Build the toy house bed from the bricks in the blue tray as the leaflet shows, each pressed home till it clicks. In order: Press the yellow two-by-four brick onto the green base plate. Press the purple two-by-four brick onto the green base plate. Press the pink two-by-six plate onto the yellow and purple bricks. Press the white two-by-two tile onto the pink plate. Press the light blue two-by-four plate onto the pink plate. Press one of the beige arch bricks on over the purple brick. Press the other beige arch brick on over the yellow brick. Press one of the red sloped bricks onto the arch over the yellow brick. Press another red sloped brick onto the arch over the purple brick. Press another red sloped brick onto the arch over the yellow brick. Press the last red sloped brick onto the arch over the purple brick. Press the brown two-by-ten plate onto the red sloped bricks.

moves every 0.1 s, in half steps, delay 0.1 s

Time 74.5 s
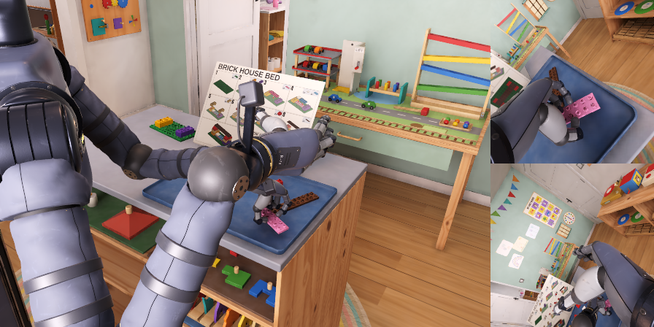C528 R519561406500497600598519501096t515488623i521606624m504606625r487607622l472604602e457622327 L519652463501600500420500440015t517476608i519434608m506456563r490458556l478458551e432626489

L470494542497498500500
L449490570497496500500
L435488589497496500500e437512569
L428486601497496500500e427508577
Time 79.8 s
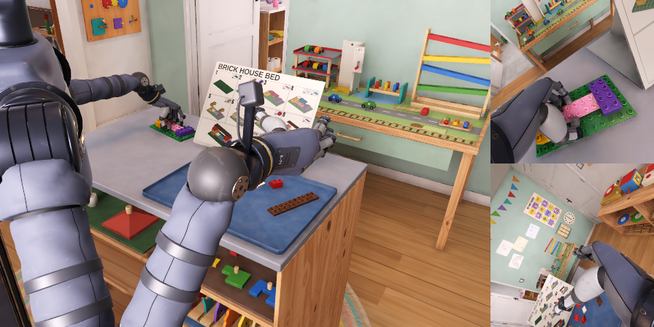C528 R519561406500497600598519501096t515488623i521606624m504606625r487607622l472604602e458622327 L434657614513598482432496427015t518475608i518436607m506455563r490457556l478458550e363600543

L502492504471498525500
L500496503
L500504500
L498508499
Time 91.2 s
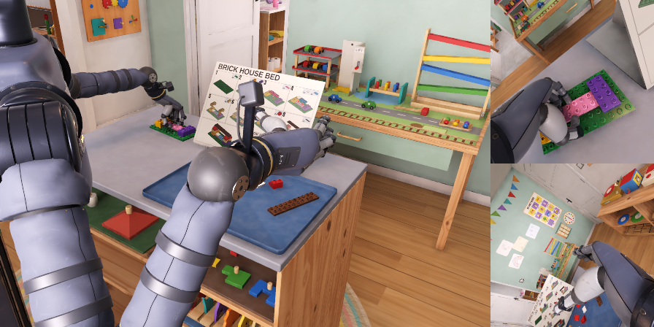C528 R519561406500497600598519501096t515488623i521606624m504606625r487607622l472604602e457622327 L434656614500598479436484425014t519473607i517433610m506455563r490457556l478458550e366595547

L498510499
L500510497
hold
L501510498
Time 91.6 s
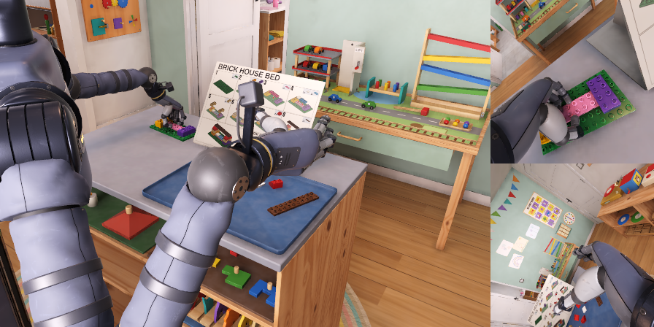C528 R519561406500497600598519501096t515488623i521606624m504606625r487607622l472604602e457622327 L434656614500598479436484425014t519473607i517433609m506455563r490457556l478458550e366596547

L503510500
L502510501
L499510502
L496510502
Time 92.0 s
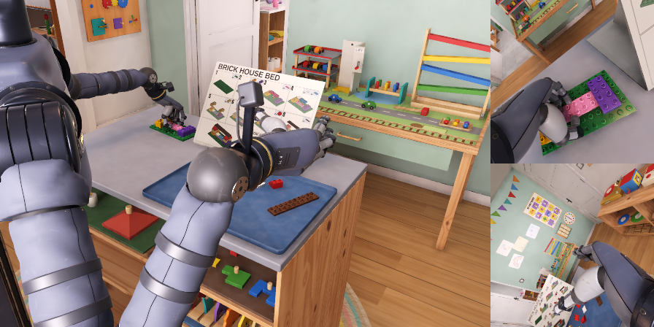C528 R519561406500497600598519501096t515488623i521606624m504606625r487607622l472604602e457622327 L434657614500598479436484425014t519474607i517433608m506455563r490457556l478458550e367596547

L496508499
L495508496
hold
L498510496
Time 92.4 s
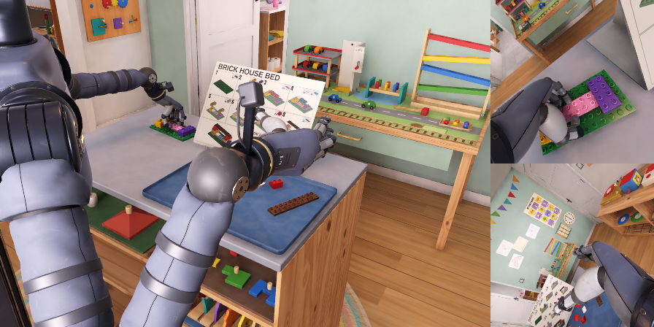C528 R519561406500497600598519501096t515488623i521606624m504606625r487607622l472604602e457622327 L434656614501598479436485425014t519473607i517433609m506455563r490457556l478458550e366596547

L500510497
hold
L498510499
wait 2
L498508499t500492496i501507498
L498504499t500501500i500501500
L498502499t500502500i500499500
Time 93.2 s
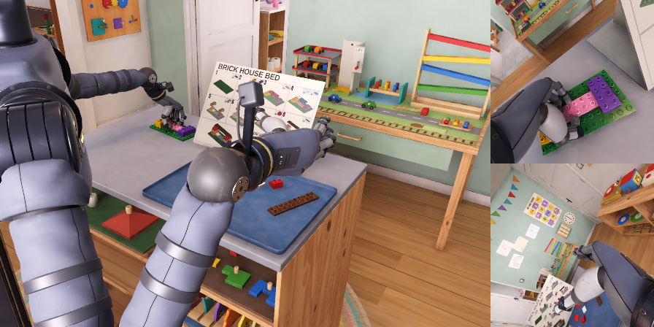C528 R519561406500497600598519501096t515488623i521606624m504606625r487607622l472604602e457622327 L434656614501598479436484425014t519474607i517433609m506455563r490457556l478458550e367596547

L498498499t500503500i500497500
L498490499t499504500i499496500
L500482500t499505500i499493500m500501503r500501502l500501501
Lt499503499i500496499m500501506r500504504l500502505
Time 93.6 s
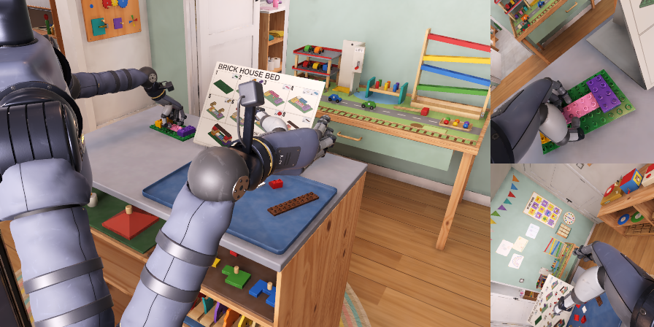C528 R519561406500497600598519501096t515488623i521606624m504606625r487607622l472604602e457622327 L434656614500598479436483425019t519477607i517430609m506455563r490457556l478458550e366595547

Lt499501499i500498499r500501505l500501504
Lm500500506r500501503l501502504
Lm500500505r500499505l501501504
L500500500503500500500t499503500i500497500m500501505l501501504
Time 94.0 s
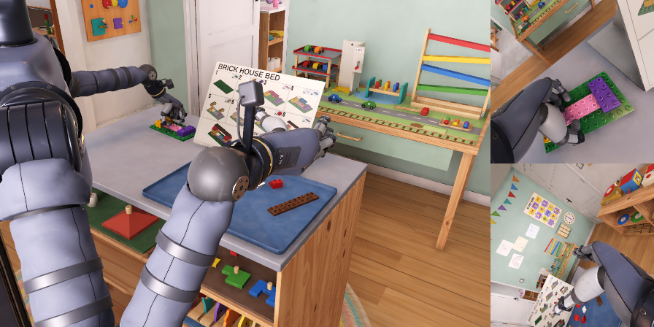C528 R519561406500497600598519501096t515488623i521606624m504606625r487607622l472604602e457622327 L434654614500598478436483425024t517480606i517427608m506456569r490459560l478460555e366594547

L501500498513500500500
L500500497523500501500r500500502l500500502
L500504497527500499500
L503508497525500498500r500501501
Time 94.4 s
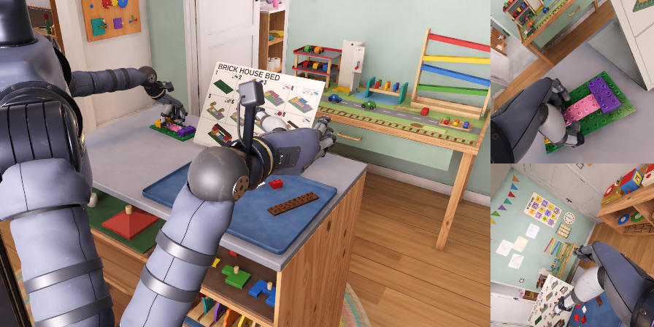C528 R519561406500497600598519501096t515488623i521606624m504606625r487607622l472604602e457622327 L434654614499599488436490424027t516482606i517424608m506457574r490459565l479461559e362594546

L503512497517502499500r500501501
L501512498
L500508500
L500506500
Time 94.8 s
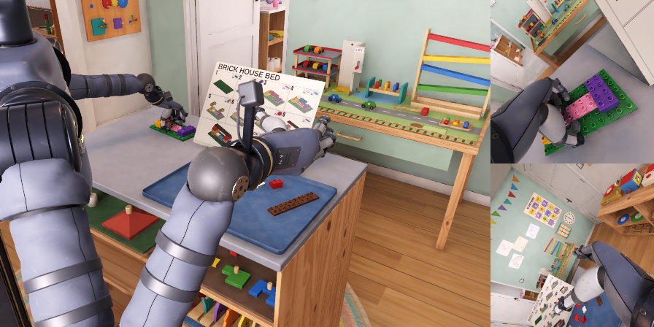C528 R519561406500497600598519501096t515488623i521606624m504606625r487607622l472604602e457622327 L434656614500600500435500424027t516483606i517424608m506457574r490460566l479461560e358595544

hold
hold
hold
Lt500495500i500505500
hold
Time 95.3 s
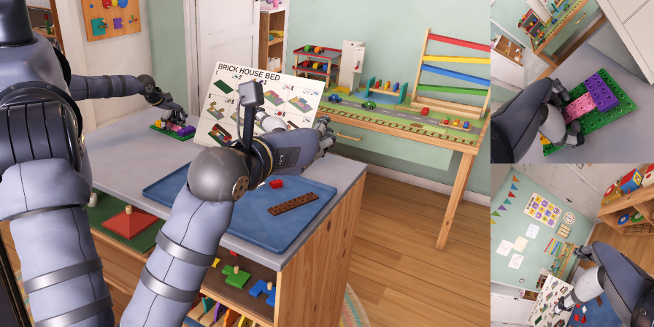C528 R519561406500497600598519501096t515488623i521606624m504606625r487607622l472604602e457622327 L434657614500600500435500424027t516483606i517424608m506457574r490460566l479461560e359595544

Li500505500
Lt501498500i501505500
Li501505500
Li500505500
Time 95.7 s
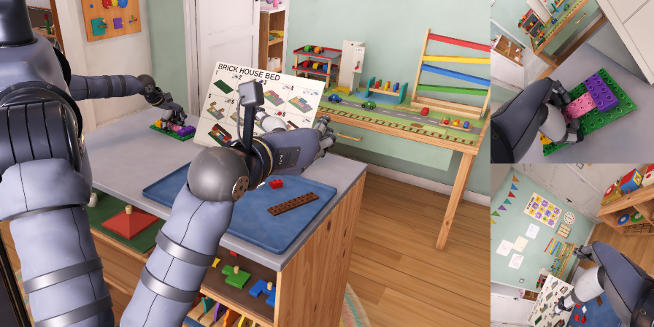C528 R519561406500497600598519501096t515488623i521606624m504606625r487607622l472604602e457622327 L434657614500600500435500424019t517477606i517431608m506457574r490460566l479461560e359595544

Lt499504500i500505500
Lt499500500i500501500
Lt500496499i501503498m500500499r500500499l500500499
Lt501491498i501506497m500500497r500500497l501500497
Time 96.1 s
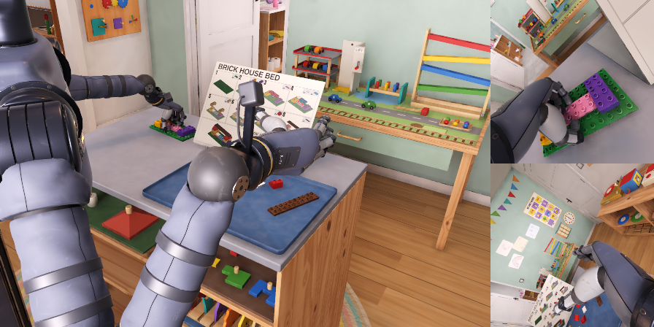C528 R519561406500497600598519501096t515488623i521606624m504606625r487607622l472604602e457622327 L434657614500600500435500424017t516478606i518434608m506457574r490460566l479461560e359595544

Lt501490497i501508496
Lm500500497r500500497l501499497
Lt500490497i502510496m500500497r500500497l501500497
Lm500500497r500500497l500500498
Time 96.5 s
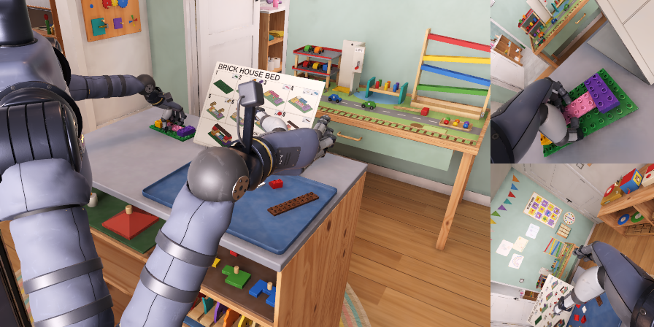C528 R519561406500497600598519501096t515488623i521606624m504606625r487607622l472604602e457622327 L434657614500600500435500424015t517476607i517434608m506457570r490460562l479460556e359595544

Lm500500497r500500497l500500498
hold
Lt500491496m500500497r500499497l500499498
L500500503497500503500
L500498503495500506500m500500497l500499498
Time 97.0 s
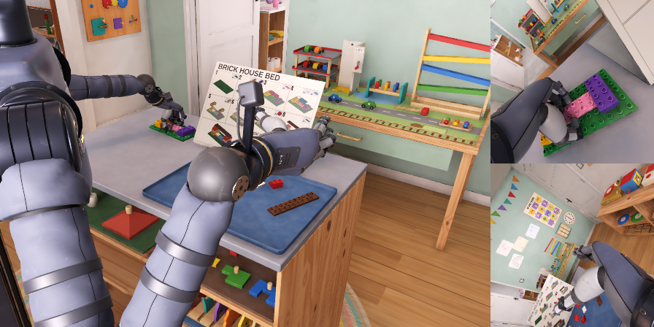C528 R519561406500497600598519501096t515488623i521606624m504606625r487607622l472604602e457622327 L434657614500600500435500424015t517475607i518434608m506457567r490460559l479460553e359595544

L502498504495500506500m500499498r499499498
hold
hold
L498502499m500499499r500498499l500499499
